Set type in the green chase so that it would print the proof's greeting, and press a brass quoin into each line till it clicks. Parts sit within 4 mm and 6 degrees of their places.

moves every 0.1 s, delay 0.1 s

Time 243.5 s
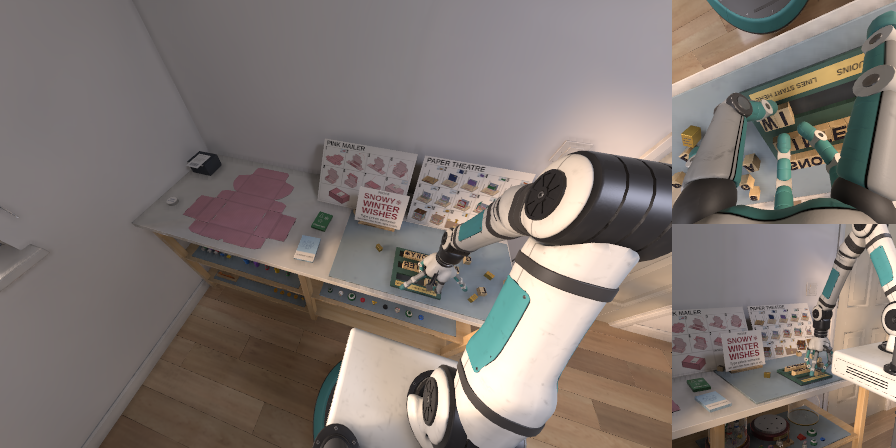C552 R588695338501600500504500600037t500474647i611464631m515521647r484522647l389464631e569545289

R541490526500518500500l499499499
R546493530500521500500
R547494532500521500500
R547497532500521500500
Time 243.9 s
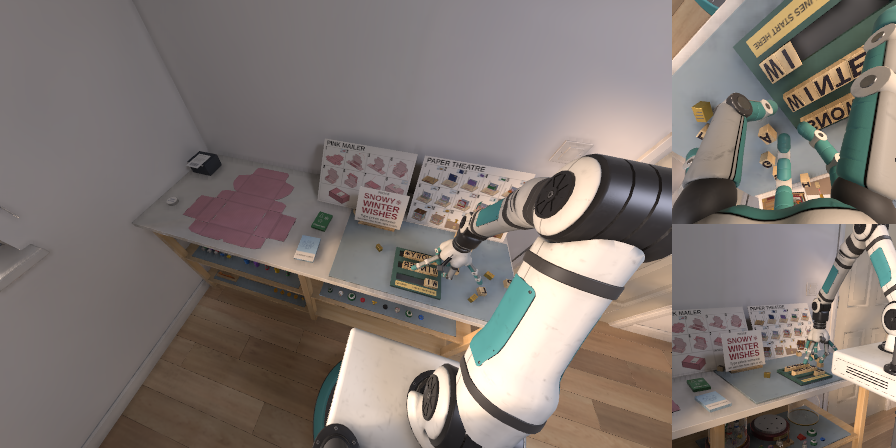C552 R603691349501600500529500596037t500474647i613463629m515521647r484522647l388463629e576548292

R547499532501521500500
R547502531501521500500
R547504531501521500500
R543506529501519499500
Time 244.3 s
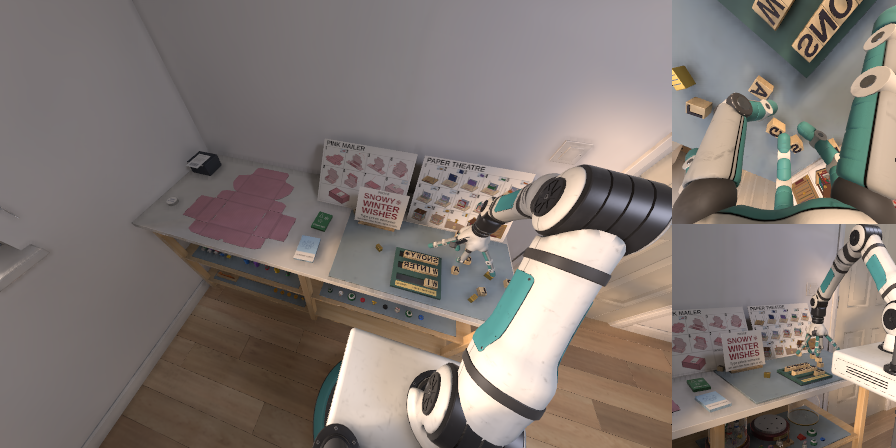C552 R623690363500600500557500582037t500474647i613463629m515521647r484522647l387463629e585558299

R537507525501516499500
R525507516500511500500
R514506508500507500500
R505502503
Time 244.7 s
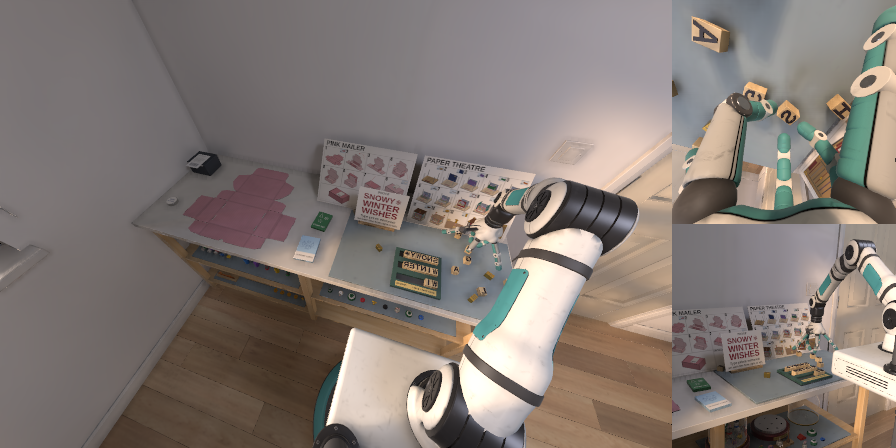C552 R639694374499600499575501566037t500474647i613463629m515521647r484522647l387463629e593570305

hold
hold
hold
hold
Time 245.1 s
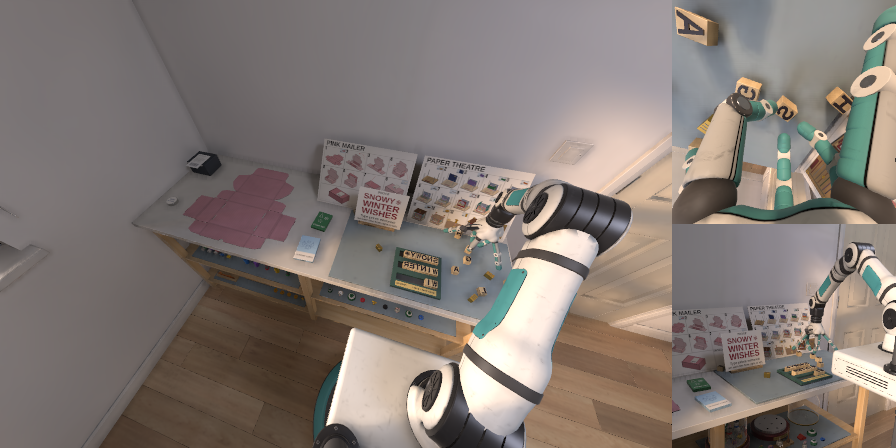C552 R640694375500600500577500564037t500474647i613463629m515521647r484522647l387463629e594572306

hold
hold
hold
R499499500
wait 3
R500505498
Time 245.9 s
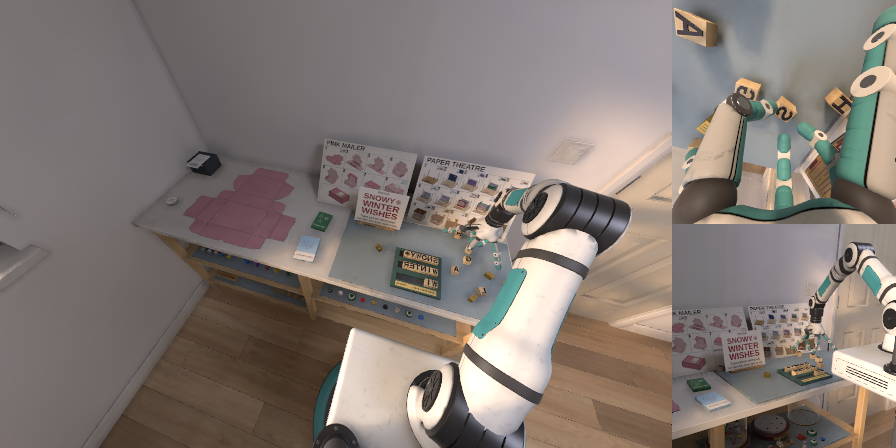C552 R640694375500600500577500564037t500474647i613463629m515521647r484522647l387463629e594572306

R500511498501499500500t500502500m499499500r501498500
R500513499t500505500m497496500r503496500
R500510499t500505500r503496500
R500505499t500505500m497496500r503496500
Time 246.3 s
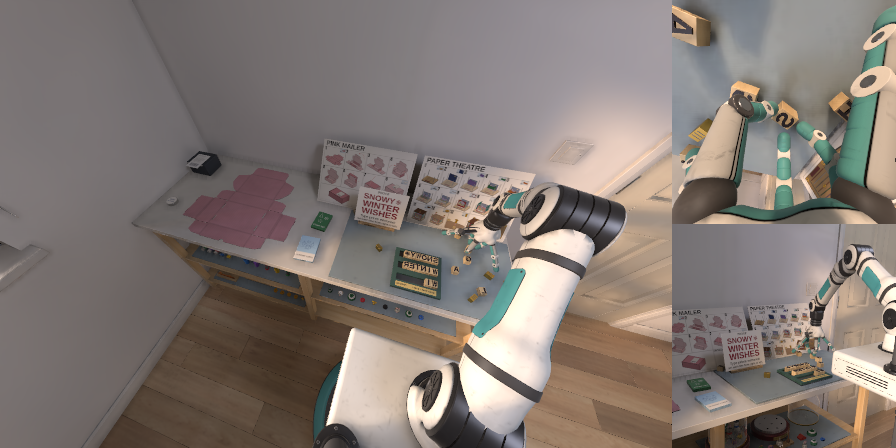C552 R640699375500600500576500565032t500477647i613463629m514519647r486520647l387463629e595574307

R500502499t500505500m497496500r503495500
Rt500500499m500500499r503495500
Rt500504498m498497498r502498498l501501501
Rt500506496i496501503m497495496r503498497l504501503
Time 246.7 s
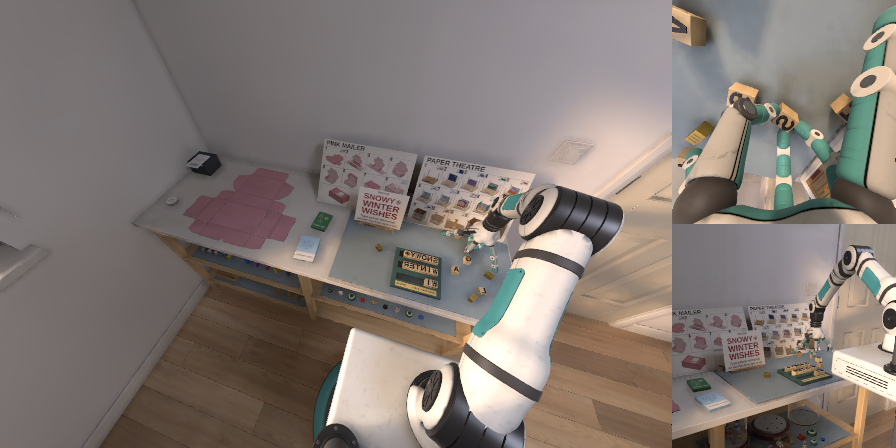C552 R640700375500600501576500565026t500478647i613463629m513518647r488515647l387463629e595575308

Rt500506498i494502505m497495498r501500498l505502505
R500498499i494502505m497495498l505502504
R500494499i494502505l505502504
R499488499i494502505l506502505
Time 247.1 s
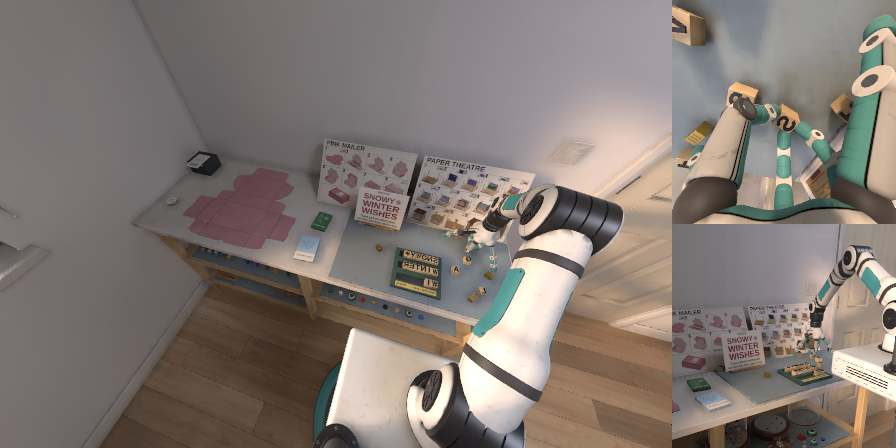C552 R640700375500600501576500565025t500480647i607465634m513518647r489515646l392465633e595575307

R497481498500497500500t500503498i494502504r501500500
R495476496500492500500l504501503
R488480492500481499500l504501503
R481486488501470499500i499500501r501500500
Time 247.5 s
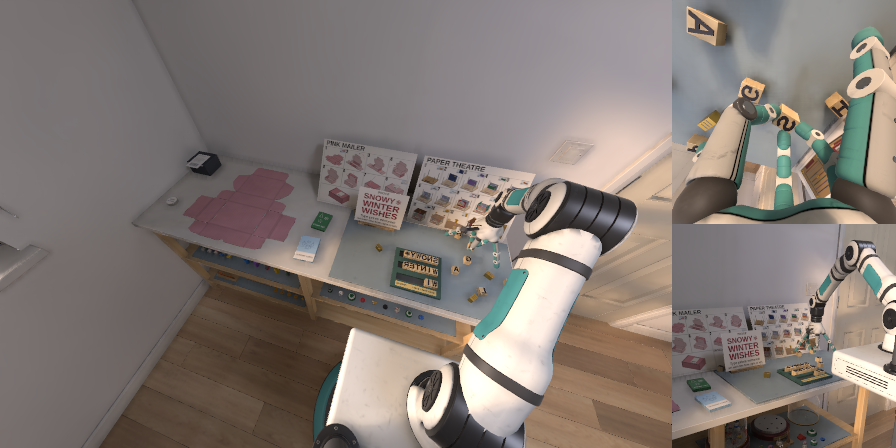C552 R639692374500600501570499571025t500480646i601467639m513518647r489516646l398467638e593570305

R475491485501461499500m497494498
R473494483501456499500t500504498m497493497l502501501
R471496482501454499500i498501501r502500499l502501501
R471496482501454499500t500505498r502499499l503501502
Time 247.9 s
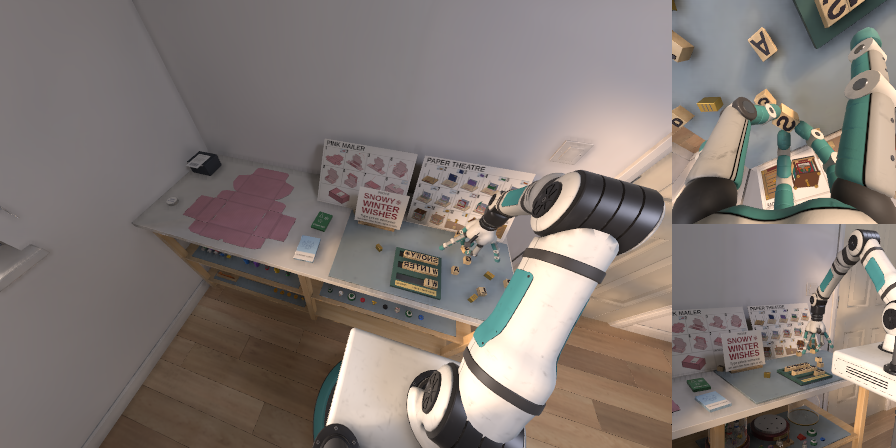C552 R628689368501600503518497598025t500480646i600467639m513518647r489516646l400468639e588561300

R471496482501454498500i498501501l503501502
R471496482501454498500i497501502r501500500
R471496482501454498500l502501501
R472497482501455497500
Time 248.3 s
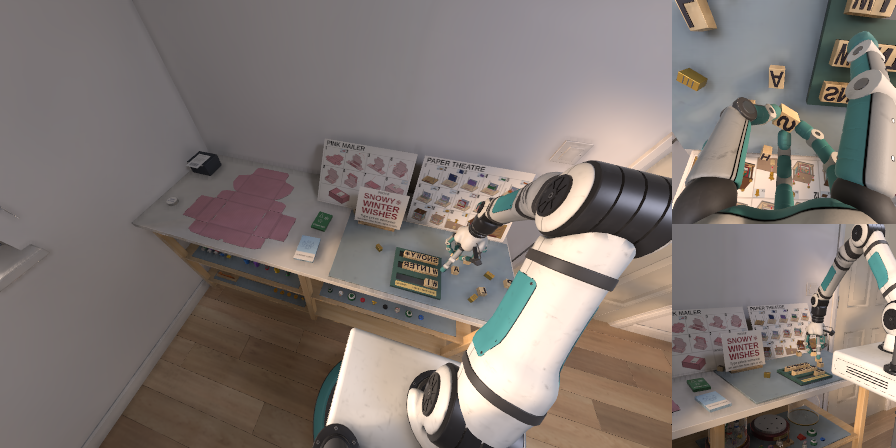C552 R615687361501600505452496587025t500480646i597468641m513518647r489516646l403469641e581553295

R472499482501455497500
R472500482501454497500
R471502482500454496500
R471502482500454496500
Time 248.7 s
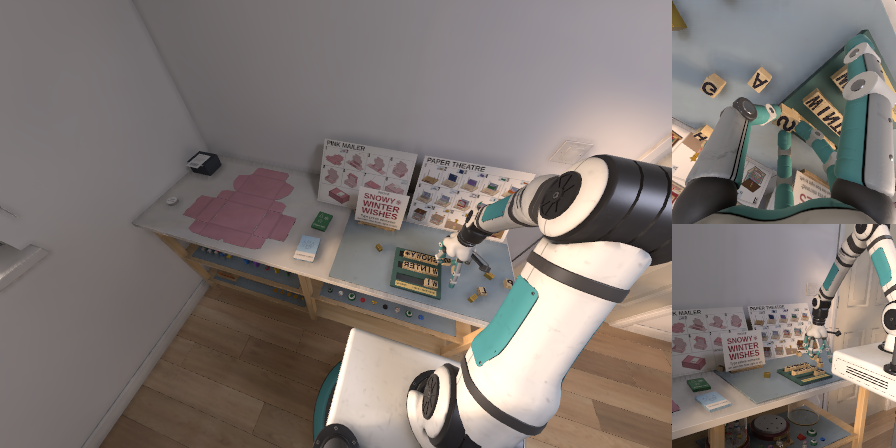C552 R603687353502600508407499538025t500480646i596469642m513518647r489516646l404469642e575547290

R471502482501454496500
R472502482501455495500
R472503482500455495500
R472503482500455495500
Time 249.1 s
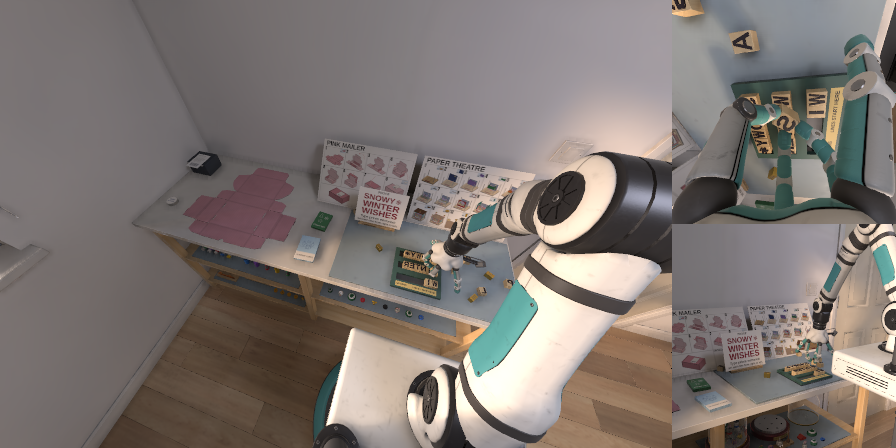C552 R591689346503599510404506471025t500480646i596469642m513518647r489516646l404469642e569543286

R475504484500458495500
R478505486500464495500
R485506490500475497500m495493496r500500501
R492505494500486499500
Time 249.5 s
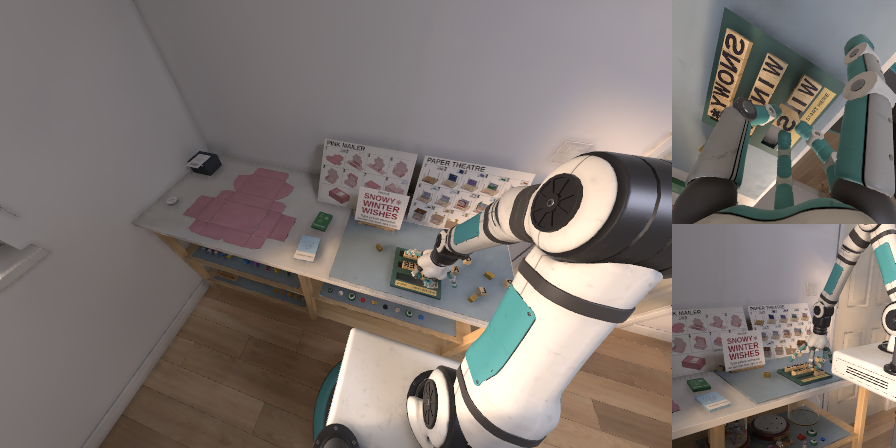C552 R580691340504599512437512424025t500480646i596469642m513518647r489516646l404469642e564541283

R497503497500494500500
hold
hold
hold
hold
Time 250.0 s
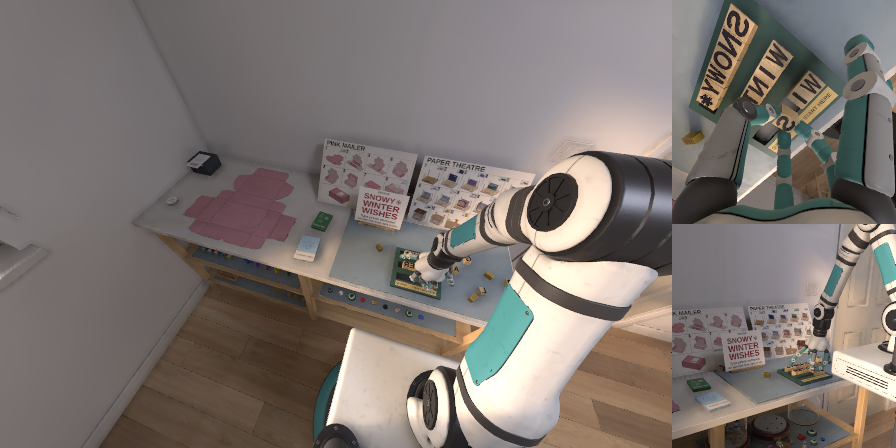C552 R579692339504599513443512418025t500480646i596469642m512518647r489516647l404469642e564541283

hold
R501499499
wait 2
R501504499500500499500
R500509499499500498500
R500510499
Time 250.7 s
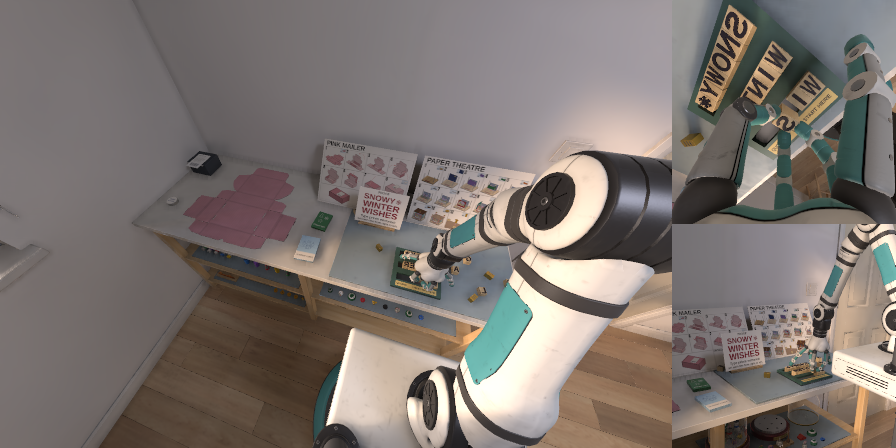C552 R579694339505599512443513419025t500480646i596469642m512518647r489516647l404469642e564541284

R501507499
R502504498
R501502497
R500501496500500499500
